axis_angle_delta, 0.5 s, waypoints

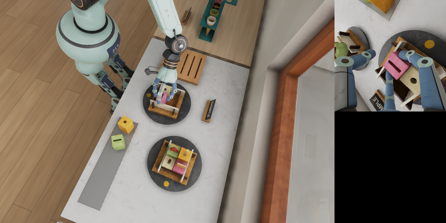R 437 -258 920, 1 -58 -81, -2 81 -58, 54, tips 0 -42 147, 28 14 149, -29 14 149. Base. Camera 556 -676 1734, -8 40 -91, 94 34 7

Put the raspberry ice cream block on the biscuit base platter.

position: 0.0 0.0 1.1; gripper: 7.4; thumb: 0.0 -0.1 0.0; index: 1.1 0.8 -0.2; middle: -0.9 0.7 -0.2
base: 0.0 0.0 0.0
